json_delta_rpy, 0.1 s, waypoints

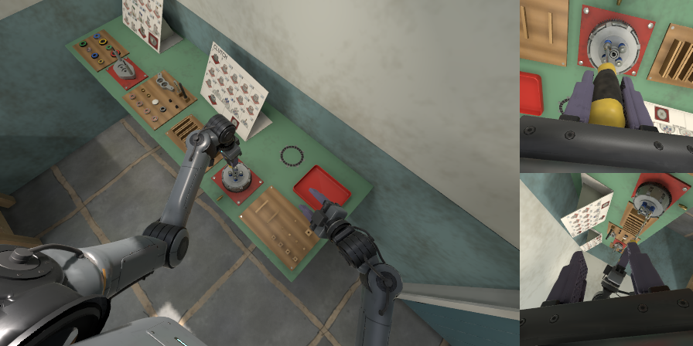R 467 6 1133, 45 72 -54, -79 4 -61, 52. L 493 329 1034, 1 -3 -100, 23 97 -2, 32. Base. Head 31 67. Camera 210 30 1838, 34 20 -92, 52 -86 0

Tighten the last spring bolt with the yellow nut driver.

{"right": {"position": {"x": 0.0, "y": -0.1, "z": 0.0}, "rotation": {"roll": -0.2, "pitch": 0.3, "yaw": -0.4}}, "left": {"position": {"x": -0.6, "y": -0.5, "z": 0.0}, "rotation": {"roll": 0.4, "pitch": 0.1, "yaw": -15.9}, "grip": 0.00}, "base": {"forward": -0.4, "left": 0.2, "turn_left": 0.0}, "head": {"pan": -0.1, "tilt": 0.0}}
